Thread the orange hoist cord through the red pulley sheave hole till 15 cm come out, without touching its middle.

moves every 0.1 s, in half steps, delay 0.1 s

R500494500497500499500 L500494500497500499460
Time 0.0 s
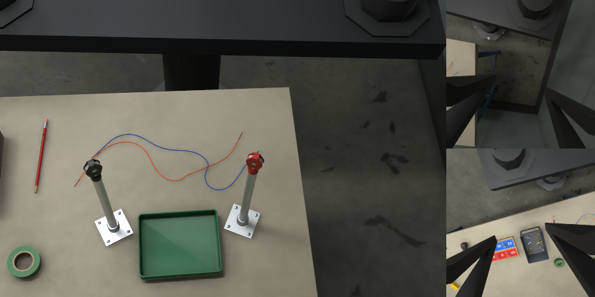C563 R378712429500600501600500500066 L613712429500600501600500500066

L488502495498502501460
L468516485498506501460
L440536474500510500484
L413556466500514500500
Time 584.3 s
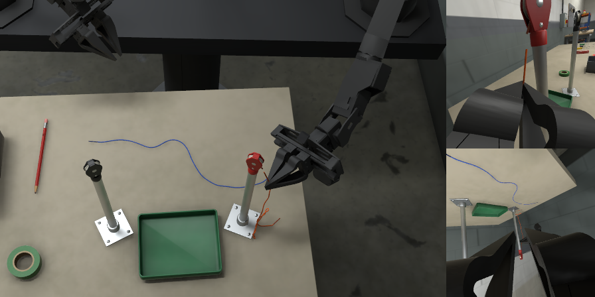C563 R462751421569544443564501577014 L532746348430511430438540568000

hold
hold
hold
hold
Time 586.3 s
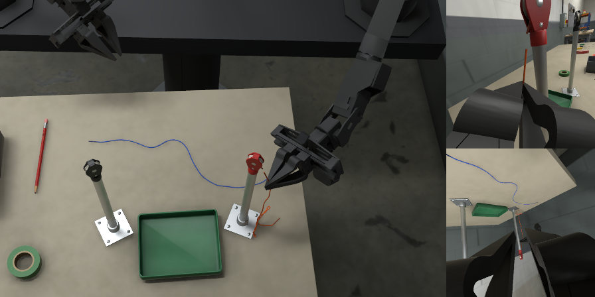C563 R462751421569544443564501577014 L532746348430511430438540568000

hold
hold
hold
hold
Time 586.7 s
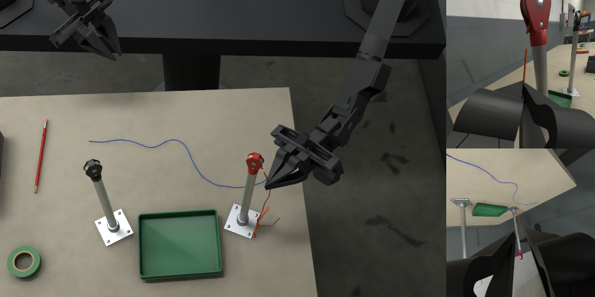C563 R462751421569544443564501577014 L532746348430511430438540568000

hold
hold
hold
hold
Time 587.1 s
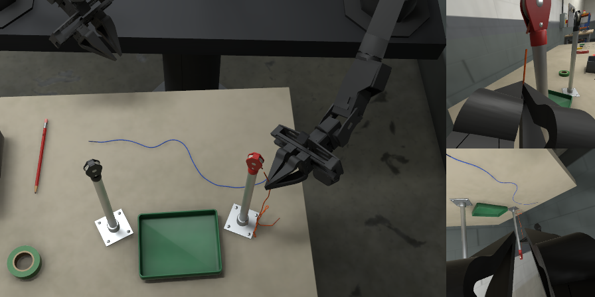C563 R462751421569544443564501577014 L532746348430511430438540568000

hold
hold
hold
hold
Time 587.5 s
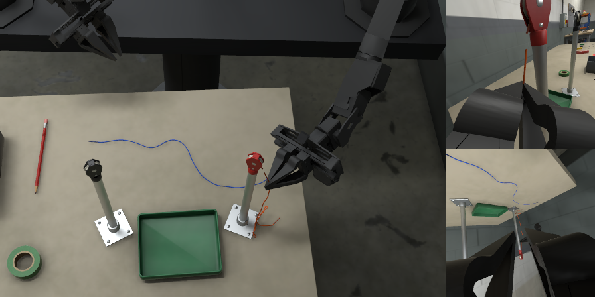C563 R462751421569544443564501577014 L532746348430511430438540568000

hold
hold
hold
hold
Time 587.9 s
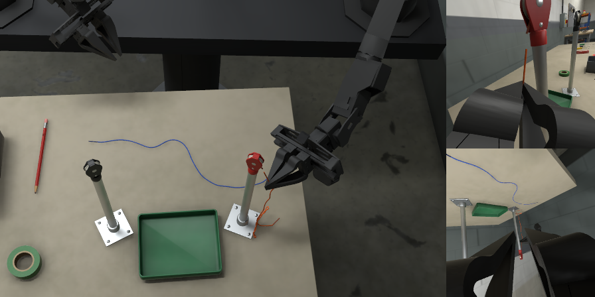C563 R462751421569544443564501577014 L532746348430511430438540568000

hold
hold
hold
hold
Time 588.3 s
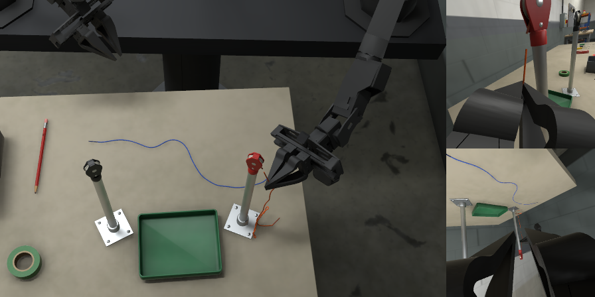C563 R462751421569544443564501577014 L532746348430511430438540568000

hold
hold
hold
hold
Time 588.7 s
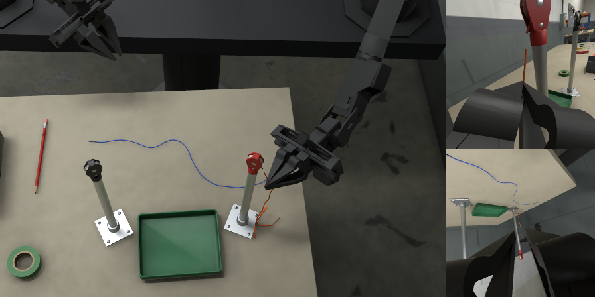C563 R462751421569544443564501577014 L532746348430511430438540568000

hold
hold
hold
hold
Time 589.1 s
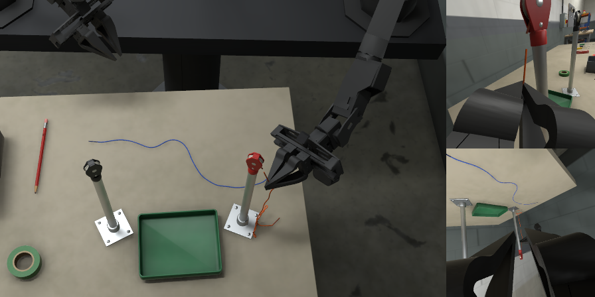C563 R462751421569544443564501577014 L532746348430511430438540568000

hold
hold
hold
hold
hold
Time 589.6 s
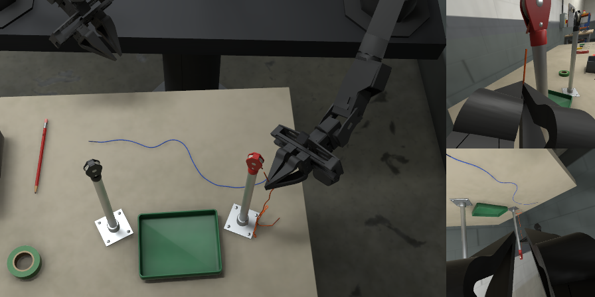C563 R462751421569544443564501577014 L532746348430511430438540568000

hold
hold
hold
hold
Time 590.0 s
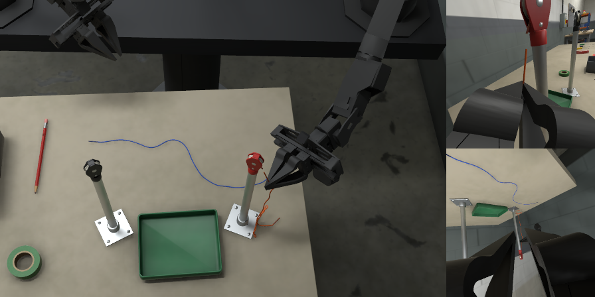C563 R462751421569544443564501577014 L532746348430511430438540568000

hold
hold
hold
hold
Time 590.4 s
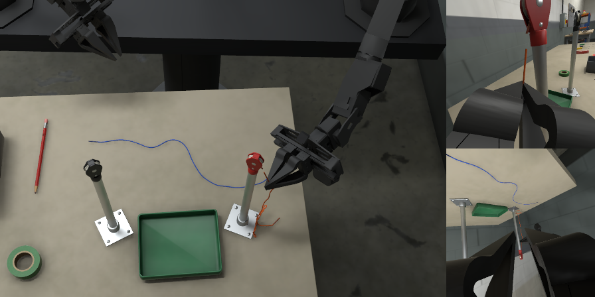C563 R462751421569544443564501577014 L532746348430511430438540568000

hold
hold
hold
hold
